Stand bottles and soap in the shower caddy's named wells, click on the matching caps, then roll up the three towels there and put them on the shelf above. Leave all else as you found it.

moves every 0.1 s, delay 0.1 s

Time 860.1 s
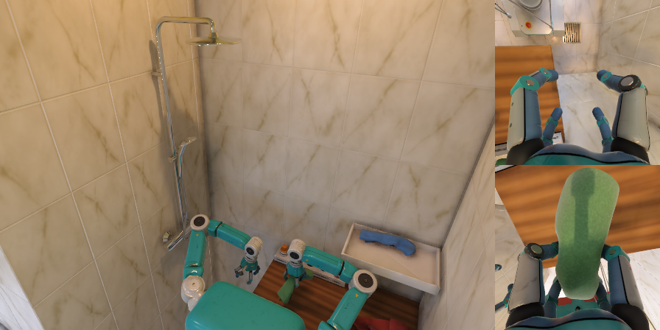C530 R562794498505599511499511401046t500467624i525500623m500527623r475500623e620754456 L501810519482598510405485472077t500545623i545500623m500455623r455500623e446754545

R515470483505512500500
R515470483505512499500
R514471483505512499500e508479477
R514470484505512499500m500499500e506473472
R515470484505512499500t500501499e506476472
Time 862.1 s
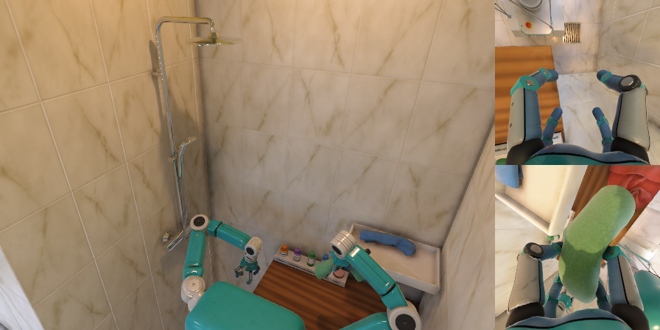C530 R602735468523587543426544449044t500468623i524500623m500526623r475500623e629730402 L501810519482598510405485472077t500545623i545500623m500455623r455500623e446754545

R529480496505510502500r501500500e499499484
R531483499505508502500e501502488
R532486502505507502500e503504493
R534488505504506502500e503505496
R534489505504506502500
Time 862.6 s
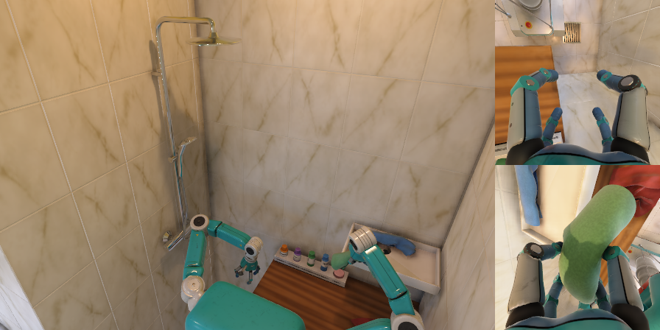C530 R621726468526584547417544466044t500468623i524500623m500526623r475500623e629731397 L501810519482598510405485472077t500545623i545500623m500455623r455500623e446754545

R533490506504507502500
R533491508504507503500
R532494512502506503500
R530498517499505503500
R528500521497503503500
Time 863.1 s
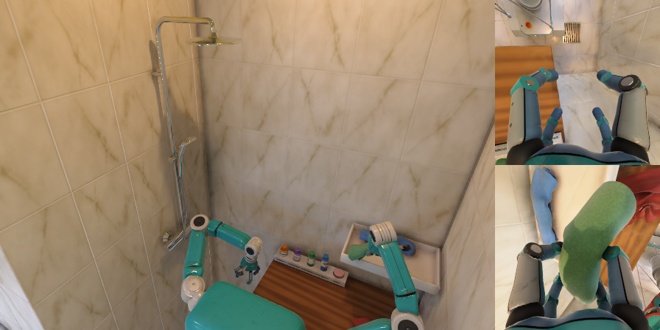C530 R637724473526584547412541476044t500468623i524500623m500526623r475500623e630732401 L501810519482598510405485472077t500545623i545500623m500455623r455500623e446754545

R526502524496502503500
R524504525496503503500
R523505525496503503500
R524505525496502503500
R525505525496502503500
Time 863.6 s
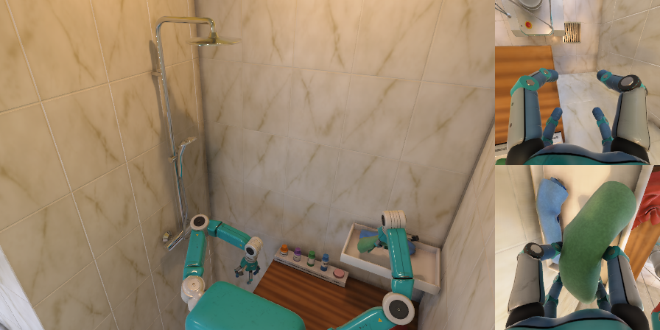C530 R651727487522590539408532476044t500468623i524500623m500526623r475500623e627730417 L501810519482598510405485472077t500545623i545500623m500455623r455500623e446754545

R523504525496502503500
R518503519496502503500
R512501513
R506500505499501500500
R502498500500501500500
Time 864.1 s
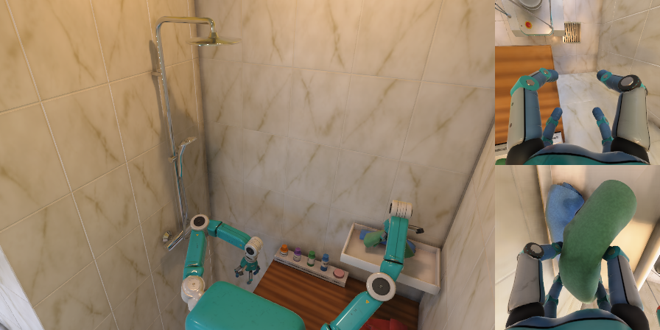C530 R659729495518593533406527477044t500468623i524500623m500526623r475500623e620727433 L501810519482598510405485472077t500545623i545500623m500455623r455500623e446754545

hold
hold
hold
hold
hold
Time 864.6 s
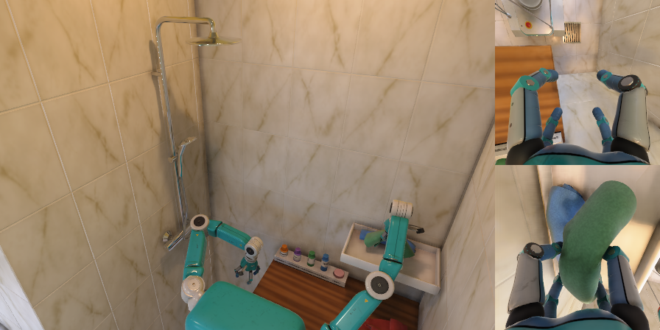C530 R659729495518593533406527477044t500468623i524500623m500526623r475500623e620727433 L501810519482598510405485472077t500545623i545500623m500455623r455500623e446754545

hold
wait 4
R501500500
R503503500
R506506501
R508507501501500500500
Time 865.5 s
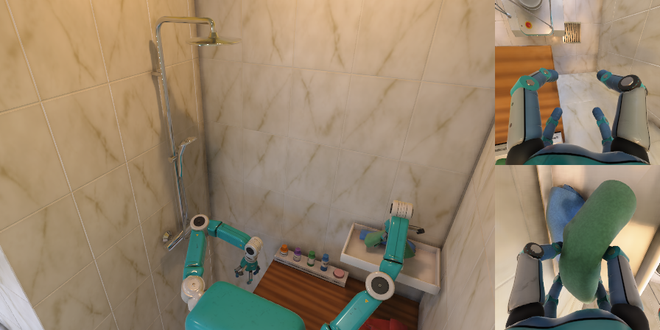C530 R661731496518593533406527477044t500468623i524500623m500526623r475500623e620728433 L501810519482598510405485472077t500545623i545500623m500455623r455500623e446754545

R508508502
R507508502501500499500
R506508502
R504509502
R500509502500500501500
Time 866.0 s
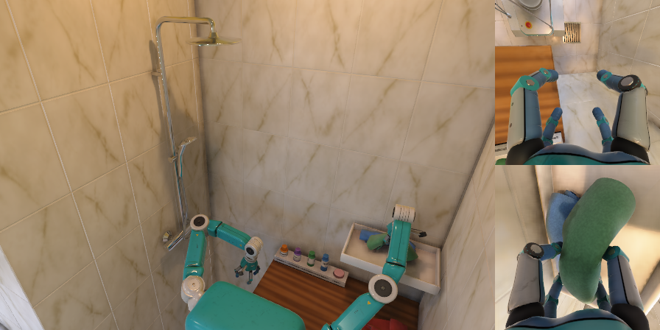C530 R665736497519592534407528478044t500468623i524500623m500526623r475500623e624731432 L501810519482598510405485472077t500545623i545500623m500455623r455500623e446754545

R495510501499500501500
R492510500
R492509500499500501500
R492509500
R491509501498500501500
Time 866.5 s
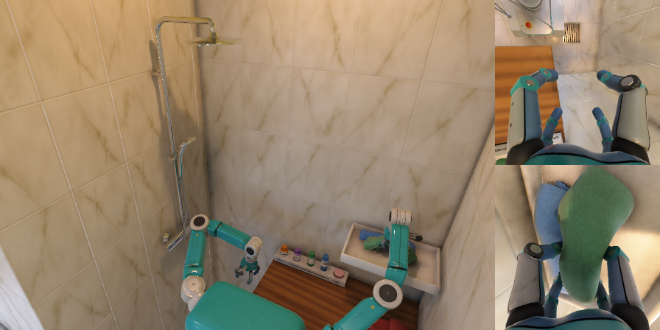C530 R661742498518593532406526477044t500468623i524500623m500526623r475500623e627735428 L501810519482598510405485472077t500545623i545500623m500455623r455500623e446754545

R490509500498500501500
R490508500498500501500
R490507500498500502500
R490507500498500502500
R492506500498499501500
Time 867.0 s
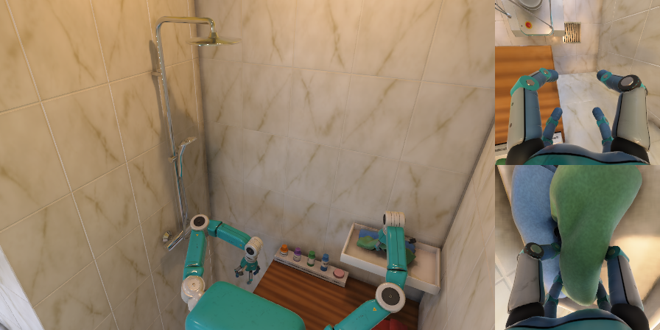C530 R656747499516594529406523476044t500468623i524500623m500526623r476500623e629737427 L501810519482598510405485472077t500545623i545500623m500455623r455500623e446754545

R495503499
R497501499499500500500
hold
hold
hold
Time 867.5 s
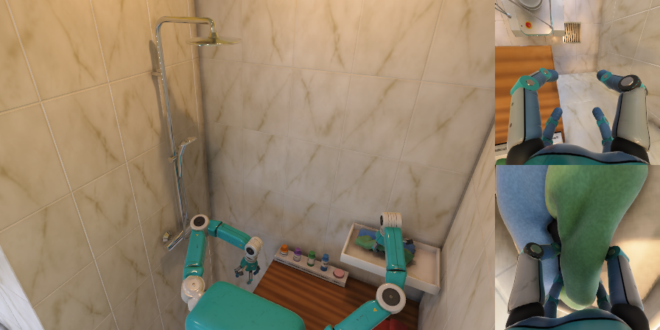C530 R655749499515595527406522476044t500468623i524500623m500526623r476500623e629737427 L501810519482598510405485472077t500545623i545500623m500455623r455500623e446754545

R501498498
R502499497
R504499495
R506500493499500501500
R507500493
R506500494
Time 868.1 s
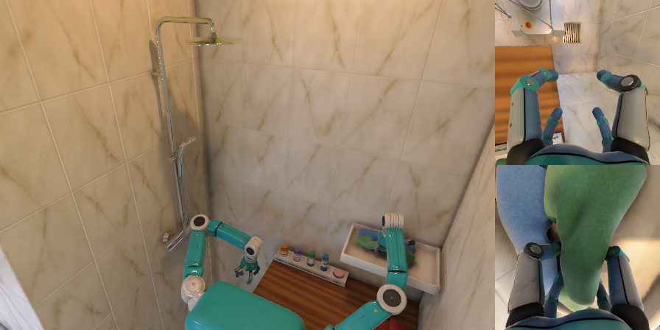C530 R657749497514595526405521475044t500468623i524500623m500526623r476500623e630738426 L501810519482598510405485472077t500545623i545500623m500455623r455500623e446754545

R505499495
R503499496
hold
R500499498
hold
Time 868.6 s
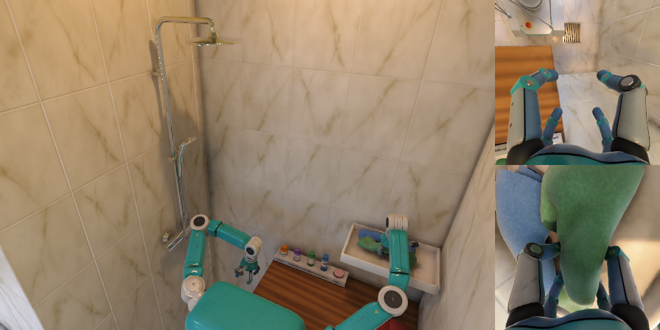C530 R659750495514595526405521475044t500468623i524500623m500526623r476500623e630738425 L501810519482598510405485472077t500545623i545500623m500455623r455500623e446754545

hold
R498498500
R495498501
R492498502
R491498502e498496499
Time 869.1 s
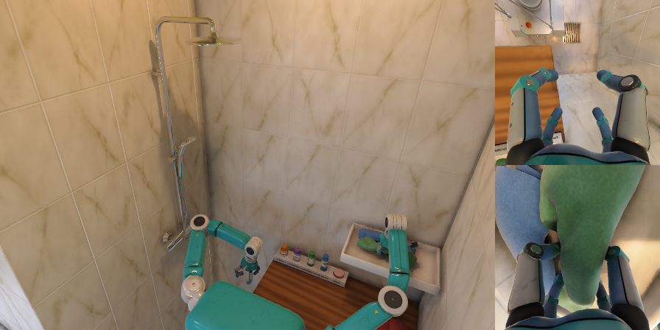C530 R658750496514595526405521476044t500468623i524500623m500526623r476500623e630738425 L501810519482598510405485472077t500545623i545500623m500455623r455500623e446754545

R492499501
R494499500
R497499500
hold
R499498499
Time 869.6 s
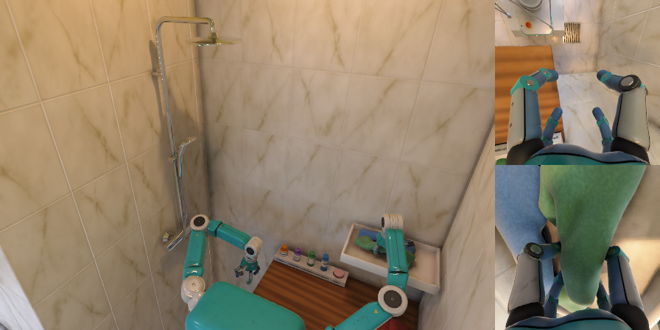C530 R655750497514595526405521476044t500468623i524500623m500526623r476500623e630737425 L501810519482598510405485472077t500545623i545500623m500455623r455500623e446754545

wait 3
Rt500498501i503500501m500502501r498500501
R499497498t500489502i515500502m500514502r486500502
R499496498t500479501i527500501m500526501r473500501
R499495498t500478499i529500499m500527499r471500499
R499495498i520500498
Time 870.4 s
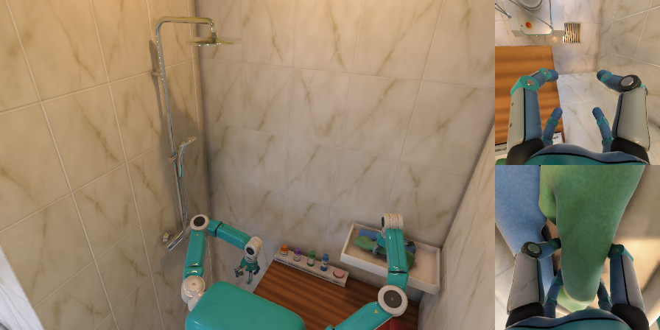C530 R655749496514595526405521476075t500453624i542500625m500542625r459500625e630737424 L501810519482598510405485472077t500545623i545500623m500455623r455500623e446754545

R499494498
R499493498t500498500
R499493498501500499500m500502500r498500500
hold
hold
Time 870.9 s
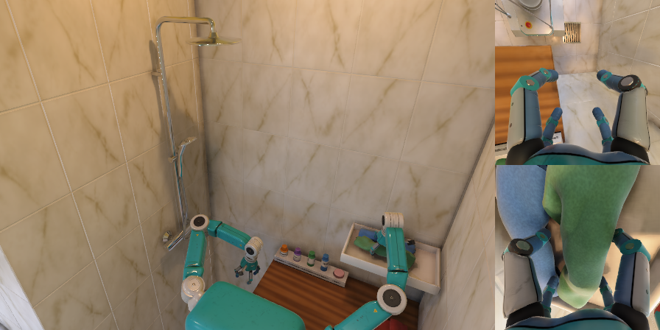C530 R655747496515595527406522476100t500443623i556500623m500556623r443500623e629736424 L501810519482598510405485472077t500545623i545500623m500455623r455500623e446754545

R499498499
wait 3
R500496499501500500500
R499492498
R499486496502500499500
R498482496502500498500
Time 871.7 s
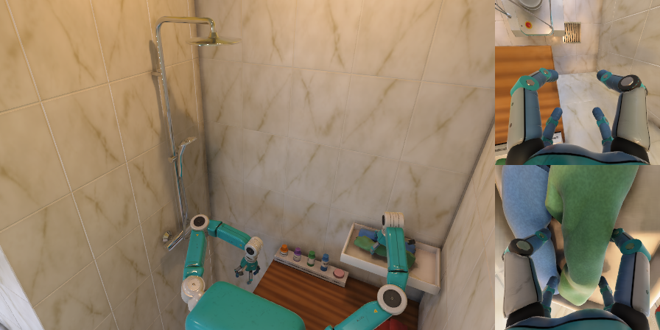C530 R655745496515595528406522476100t500443623i556500623m500557623r443500623e629735424 L501810519482598510405485472077t500545623i545500623m500455623r455500623e446754545

R498481495502500499500
R499482495502500499500
R503483493503500498500
R507486492
R510488490502500499500
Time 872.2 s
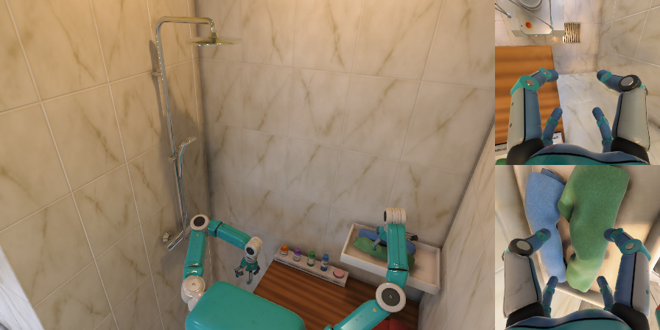C530 R655736493518593532406526477100t500443623i556500623m500557623r443500623e627732424 L501810519482598510405485472077t500545623i545500623m500455623r455500623e446754545

R511490490502500499500
R512491489502500499500
R512491488502500499500
R512491489502500499500
R512491490502500499500
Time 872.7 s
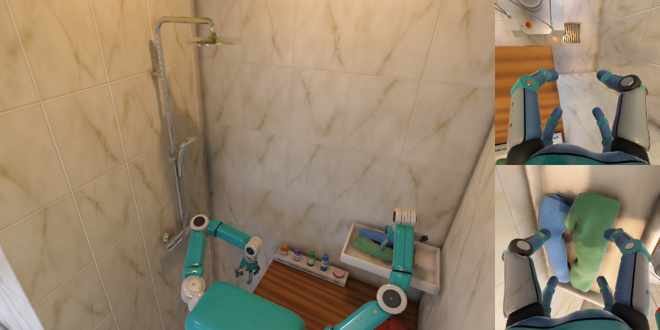C530 R662731487519591536407528478100t500443623i556500623m500557623r443500623e627731421 L501810519482598510405485472077t500545623i545500623m500455623r455500623e446754545

R509493492502500499500
R506495494
R503497496
R501498498500500499500
hold
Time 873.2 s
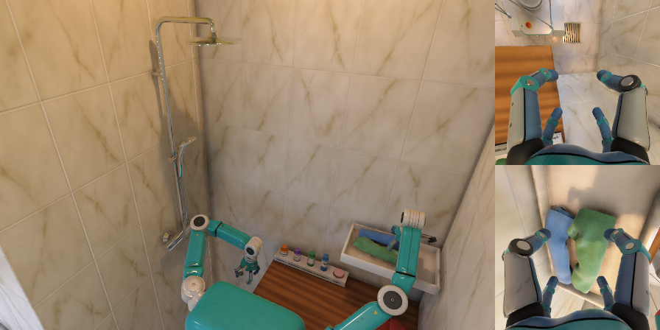C530 R665729485520590537407530478100t500443623i556500623m500557623r443500623e627730420 L501810519482598510405485472077t500545623i545500623m500455623r455500623e446754545

hold
R498501498
R497504498
R497508496501500500500
R496511496502500499500
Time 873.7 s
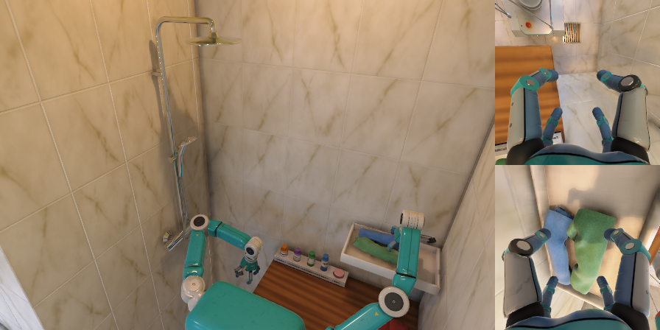C530 R665731484521590537407530478100t500443623i556500623m500557623r443500623e629732417 L501810519482598510405485472077t500545623i545500623m500455623r455500623e446754545

R496512495
R496512495501500500500
R496512495501500500500
R496513496501500500500
R498513497501500500500
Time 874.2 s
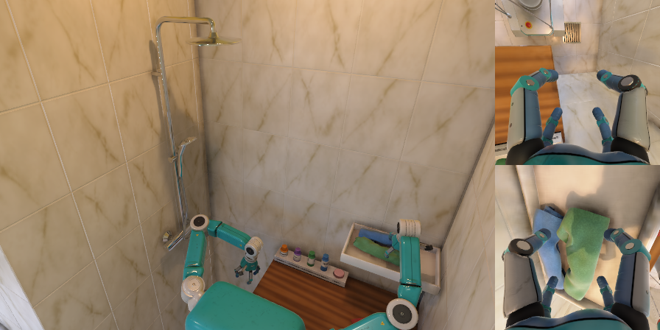C530 R663738482522589539408532479100t500443623i556500623m500557623r443500623e633737409 L501810519482598510405485472077t500545623i545500623m500455623r455500623e446754545

R499513499
R499513499
R499513499
R500510499
R500506499
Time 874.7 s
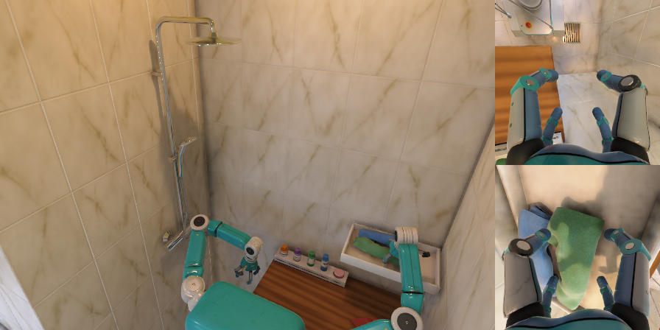C530 R663746482522589540408532480100t500443623i556500623m500557623r443500623e635741405 L501810519482598510405485472077t500545623i545500623m500455623r455500623e446754545

R499502500
hold
R500499499
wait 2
R500498500
R501498502
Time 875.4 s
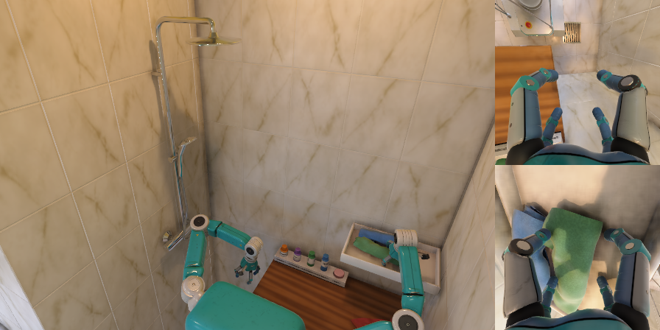C530 R663747482522589540408532480100t500443623i556500623m500557623r443500623e635741404 L501810519482598510405485472077t500545623i545500623m500455623r455500623e446754545

R502499505
R503499506501500500500
R504499507
R504499506501500499500
R503499507
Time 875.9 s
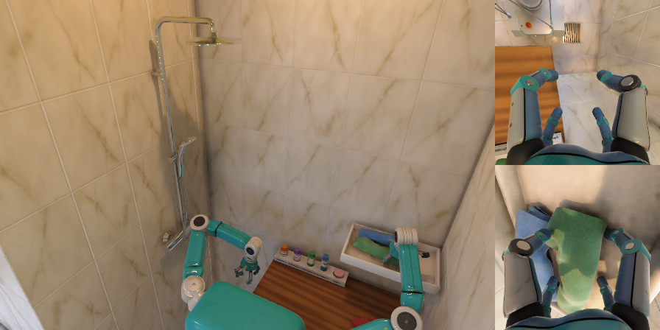C530 R665747485522589541408532480100t500443623i557500623m500557623r443500623e635741408 L501810519482598510405485472077t500545623i545500623m500455623r455500623e446754545

R503499507
R503499505
R502498503
hold
hold
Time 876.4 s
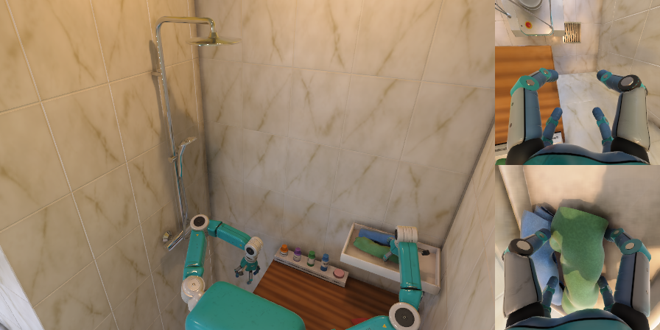C530 R666747488523588541408533480100t500443623i557500623m500557623r443500623e635741411 L501810519482598510405485472077t500545623i545500623m500455623r455500623e446754545

hold
R498495497
R497491494
R496485492
R496481492
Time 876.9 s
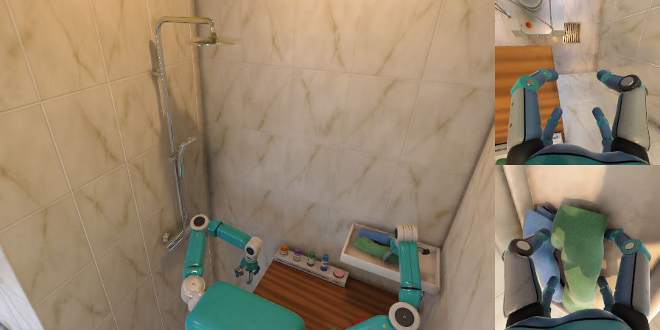C530 R665743486523588541408533480100t500443623i557500623m500557623r443500623e634739410 L501810519482598510405485472077t500545623i545500623m500455623r455500623e446754545

R496478493
R496478493
R496477493
R496478493
R497482494
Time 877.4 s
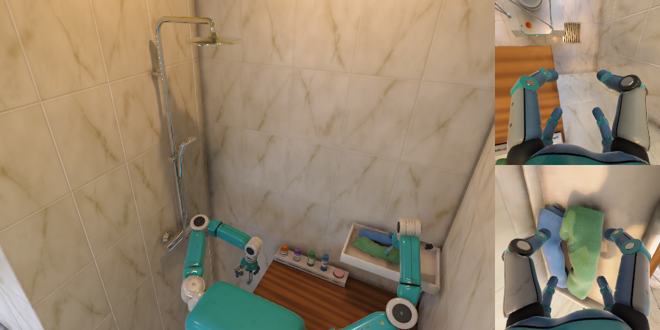C530 R663733483523588541408533480100t500443623i557500623m500557623r443500623e631735413 L501810519482598510405485472077t500545623i545500623m500455623r455500623e446754545

R498487496
R499493498
hold
hold
R492499496500497498500
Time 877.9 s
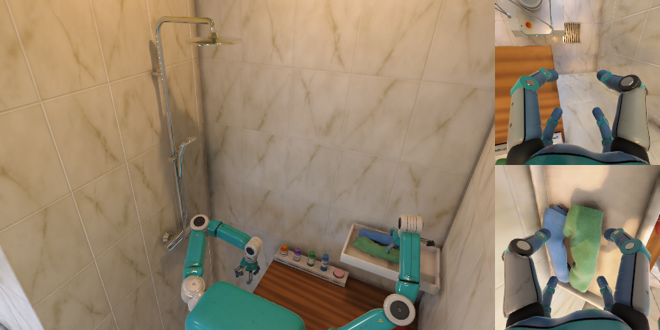C530 R663730482523588541408533480100t500443623i557500623m500557623r443500623e630733414 L501810519482598510405485472077t500545623i545500623m500455623r455500623e446754545

R483498494500494496500
R473497490500491494500e503501479
R466497487499488492500
R462497486499486491500
R461497486499485491500
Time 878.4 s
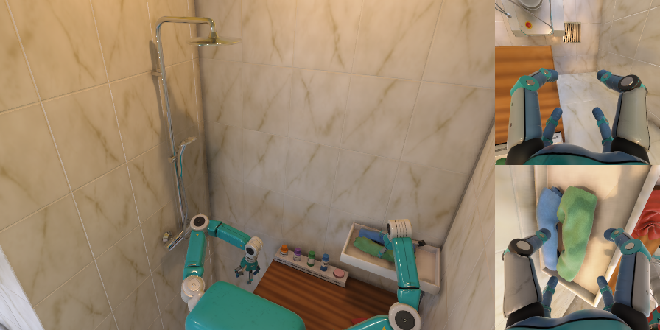C530 R649729478526586545418544464100t500443623i557500623m500557623r443500623e631734403 L501810519482598510405485472077t500545623i545500623m500455623r455500623e446754545

R461498487498486491500
R461498487498486491500
R462500489498485492500
R464503492497485492500
R467506496495485493500
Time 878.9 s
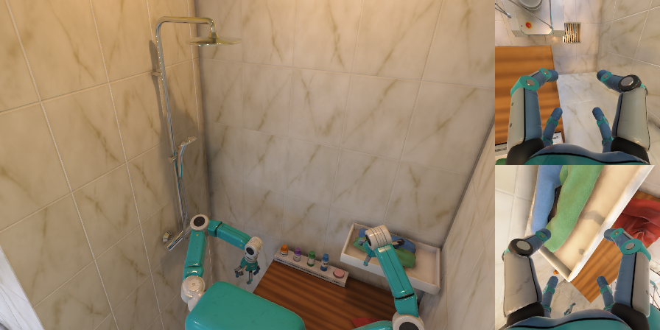C530 R628730473527583549439554442100t500443623i557500623m500557623r443500623e631734398 L501810519482598510405485472077t500545623i545500623m500455623r455500623e446754545

R469508499493484494500
R471510501492484495500
R471511501492484495500
R471511502493485494500e497494508
R471511502493485494500
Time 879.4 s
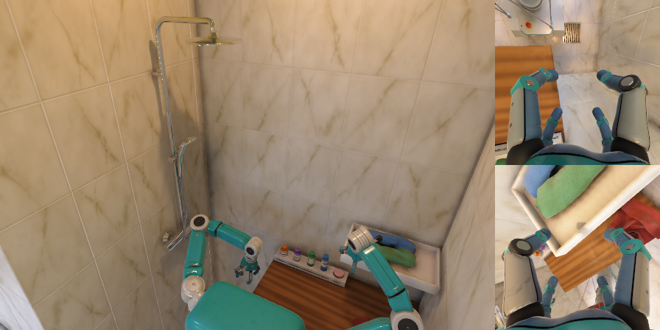C530 R612736474523587544465550421100t500443623i557500623m500557623r443500623e630732402 L501810519482598510405485472077t500545623i545500623m500455623r455500623e446754545

R471512502492484495500
R472512503492484495500
R472513503493484494500
R473514503493484494500
R477516503493485495500
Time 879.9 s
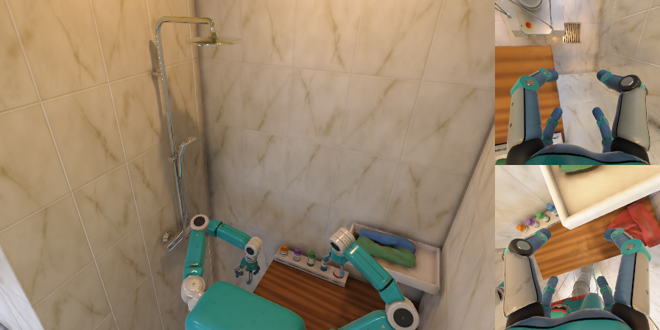C530 R597743476520590538496540408100t500443623i557500623m500557623r443500623e629730409 L501810519482598510405485472077t500545623i545500623m500455623r455500623e446754545

R480518504492484496500
R483522505493483497500
R486524506493484498500
R489525506493484498500e502506510
R490527507493483498500
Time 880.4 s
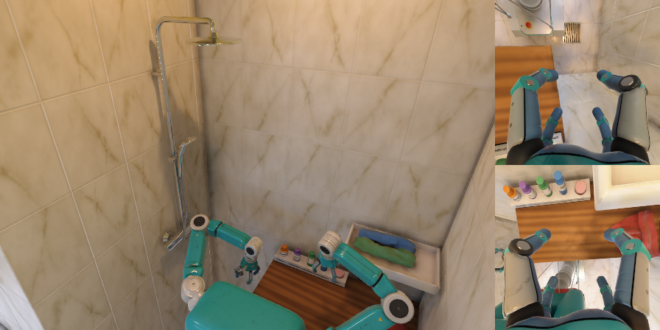C530 R589756479515594531526526407100t500443623i557500623m500557623r443500623e629732417 L501810519482598510405485472077t500545623i545500623m500455623r455500623e446754545

R490528506493483498500
R491527506493483498500
R491527507494483498500
R491528507494483498500
R491528507493484498500
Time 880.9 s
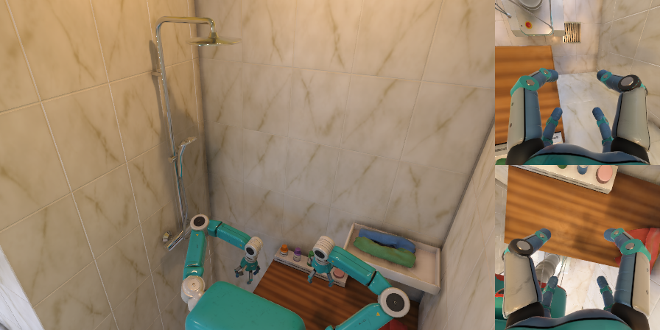C530 R584772483510597523556513418100t500443623i557500623m500557623r443500623e630738425 L501810519482598510405485472077t500545623i545500623m500455623r455500623e446754545

R492527507493484498500
R494528507494483498500
R497530507494483499500e502514513
R500532508495483500500e503516510
R501533508495482500500
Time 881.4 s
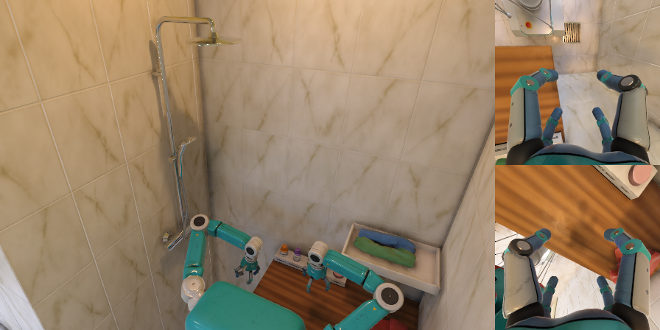C530 R581788488507599514579503438100t500443623i557500623m500557623r443500623e631745433 L501810519482598510405485472077t500545623i545500623m500455623r455500623e446754545

R503533508495482500500
R504533509496483501500
R505534509496483501500
R505532508496483501500
R503525507496486500500
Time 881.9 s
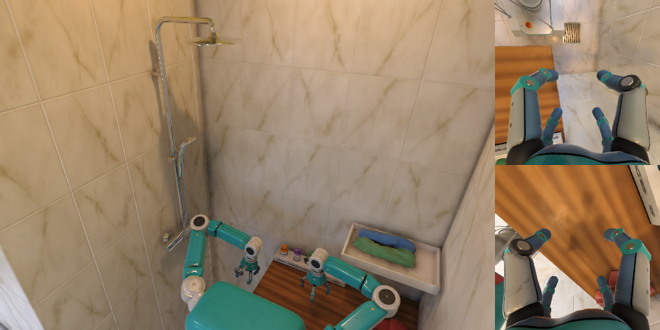C530 R584807492502600506594500467100t500443623i557500623m500557623r443500623e633757438 L501810519482598510405485472077t500545623i545500623m500455623r455500623e446754545

R502517505497491500500
R501508502499495500500
hold
hold
R499498499
hold
